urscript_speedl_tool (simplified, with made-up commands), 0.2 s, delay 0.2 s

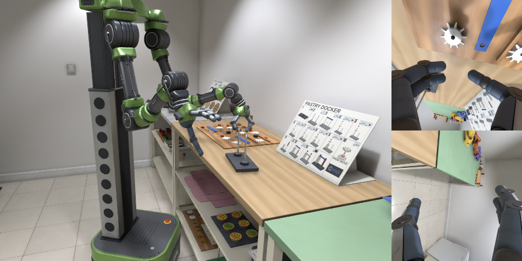R 40 256 872, 60 45 -66, 31 -89 -33, 126, tips 0 -75 146, 12 74 147, -12 74 147. L 259 402 1449, 0 92 -38, 93 15 35, 34, tips 0 26 130, 12 -25 131, -12 -25 131. Base. Camera 482, 0 26 96, 100 -1 0

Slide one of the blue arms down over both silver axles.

right: speedl(in_tool([0.000, 0.000, 0.000, 0.00, 0.00, 0.00]), a=5)
right: rq_move(0)
right: set_thumb([0.000, 0.000, 0.000])
right: set_index([0.000, 0.000, 0.000])
right: set_middle([0.000, 0.000, 0.000])
left: speedl(in_tool([0.131, 0.062, 0.017, -0.14, 0.54, 0.07]), a=5)
left: rq_move(186)
left: set_thumb([0.000, 0.000, 0.000])
left: set_index([0.000, 0.000, 0.000])
left: set_middle([0.000, 0.000, 0.000])
set_base([0.000, 0.000, 0.00])
